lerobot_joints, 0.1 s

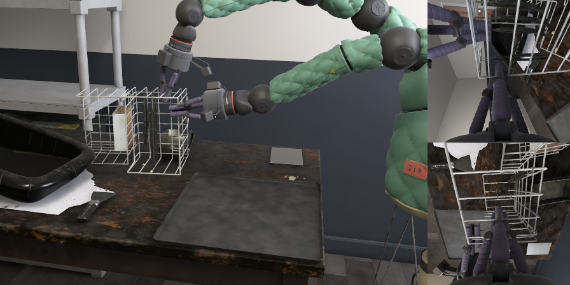R joints 23 45 4 52 -28 56 -4, 687 -537 261, 23 -20 -95, -20 -97 15, 5. L joints -40 85 13 38 2 -22 -77, 697 -461 239, 71 -68 -18, -47 -26 -85, 7. Torso joints 245. Camera 1267 597 555, -52 -79 -32, -84 55 2
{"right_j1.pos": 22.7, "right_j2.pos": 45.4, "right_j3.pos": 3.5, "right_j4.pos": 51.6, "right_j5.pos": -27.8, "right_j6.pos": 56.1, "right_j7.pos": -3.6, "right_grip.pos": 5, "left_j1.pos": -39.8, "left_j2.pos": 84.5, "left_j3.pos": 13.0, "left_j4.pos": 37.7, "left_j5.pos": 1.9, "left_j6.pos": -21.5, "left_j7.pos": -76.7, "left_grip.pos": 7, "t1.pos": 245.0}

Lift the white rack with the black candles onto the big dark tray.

{"right_j1.pos": 21.7, "right_j2.pos": 43.8, "right_j3.pos": 4.7, "right_j4.pos": 53.8, "right_j5.pos": -28.8, "right_j6.pos": 54.5, "right_j7.pos": -0.9, "right_grip.pos": 0, "left_j1.pos": -38.8, "left_j2.pos": 81.8, "left_j3.pos": 15.0, "left_j4.pos": 40.2, "left_j5.pos": -1.0, "left_j6.pos": -23.6, "left_j7.pos": -74.3, "left_grip.pos": 0, "t1.pos": 245.0}
